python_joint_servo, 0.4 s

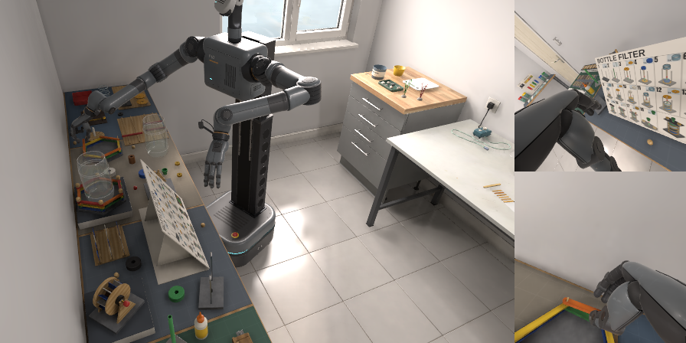R joints 15 52 -21 74 35 -42 52, 627 -509 92, 13 17 -98, 83 -55 2, 23, tips 16 27 123, 25 66 125, 6 67 125, -13 41 66. L joints 50 91 -55 111 -121 67 -108, 544 341 271, 0 1 -100, -87 -50 0, 96, tips 17 13 122, 29 -106 123, 6 -107 125, -18 -107 121. Torso joints 769. Base. Camera 1332 1135 1143, -64 -47 -61, -63 78 6
right.servo_j([0.262, 0.908, -0.366, 1.293, 0.610, -0.740, 0.916])
right.gripper.move(0.023)
right.move_thumb(0.016, 0.027, 0.123)
right.move_index(0.025, 0.066, 0.125)
right.move_middle(0.006, 0.067, 0.125)
right.move_ring(-0.013, 0.041, 0.066)
left.servo_j([0.880, 1.596, -0.952, 1.932, -2.120, 1.166, -1.887])
left.gripper.move(0.096)
left.move_thumb(0.017, 0.013, 0.122)
left.move_index(0.029, -0.106, 0.123)
left.move_middle(0.006, -0.107, 0.125)
left.move_ring(-0.018, -0.107, 0.121)
torso.move(0.769)
base.move(0.000, 0.000, 0.000)

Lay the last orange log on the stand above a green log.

right.servo_j([0.268, 0.913, -0.372, 1.298, 0.600, -0.757, 0.912])
right.move_middle(0.006, 0.066, 0.125)
